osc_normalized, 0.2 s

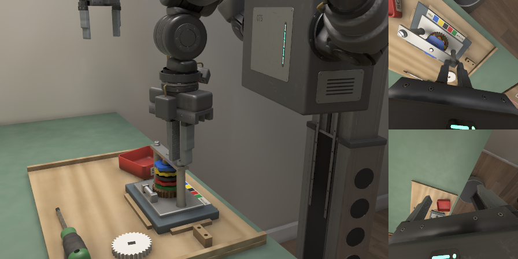R 530 -241 1168, 0 0 -100, -71 -70 0, 110. L 434 273 985, 0 0 -100, -53 85 0, 20. Camera 589 906 1239, -26 -92 -30, -96 27 0

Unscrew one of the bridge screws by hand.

[0.000, 0.000, 0.000, 0.000, 0.000, 0.000, -1.00, -0.003, -0.001, 0.000, 0.002, 0.001, -0.716, 0.64]
